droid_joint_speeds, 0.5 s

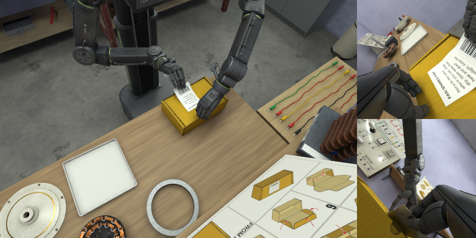R joints -7 26 -53 118 93 55 -97, 417 -69 105, 87 -7 -49, 49 14 86, 0, tips 13 32 105, 18 42 105, 3 42 105, -11 40 103, -23 41 92. L joints 84 12 -110 68 117 -36 -43, 553 -64 90, 4 0 -100, -12 99 -1, 24, tips 15 -22 104, 17 -57 105, 3 -59 105, -10 -60 102, -23 -62 92. Torso joints 752. Base. Camera 812 -419 778, -36 32 -88, 57 82 6

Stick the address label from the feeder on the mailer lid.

[0.00, 0.00, 0.00, 0.00, 0.00, 0.00, 0.00, 1.00, 0.002, 0.012, -0.007, -0.001, -0.008, -0.002, 0.000, -0.004, -0.002, 0.000, 0.000, 0.000, 0.000, 0.000, 0.000, 0.00, 0.00, 0.00, 0.00, 0.00, 0.00, 0.00, 0.68, 0.000, 0.000, 0.000, 0.000, 0.000, 0.000, 0.000, 0.000, 0.000, 0.000, 0.000, 0.000, 0.000, 0.000, 0.000, 0.000, 0.000, 0.000, 0.000]
